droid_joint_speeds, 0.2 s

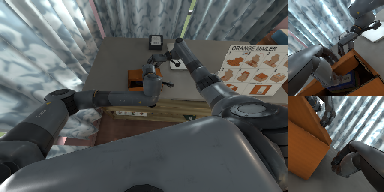R joints 37 35 -14 55 113 -85 -85, 610 -188 816, 0 59 -80, 11 80 59, 0, tips 16 40 122, 24 52 125, 6 51 125, -13 51 121. L joints 57 19 -84 109 -1 -92 93, 479 -143 890, 34 -4 -94, -93 15 -34, 42, tips 16 -21 123, 27 -80 124, 6 -81 124, -15 -79 121. Torso joints 618. Base. Head -14 62. Camera 112 -16 1354, 46 -11 -88, -24 -97 0

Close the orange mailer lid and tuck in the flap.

[0.01, 0.00, 0.00, -0.02, 0.00, -0.01, -0.01, 1.00, 0.000, 0.000, 0.000, 0.000, 0.000, 0.000, 0.000, 0.000, 0.000, 0.000, 0.000, 0.000, -0.06, -0.05, 0.15, -0.01, 0.41, -0.03, -0.15, 0.58, -0.001, 0.019, 0.002, 0.002, -0.011, 0.001, 0.000, -0.006, -0.001, 0.000, 0.000, 0.000, -0.001, 0.000, 0.000, 0.00, 0.00, 0.00]
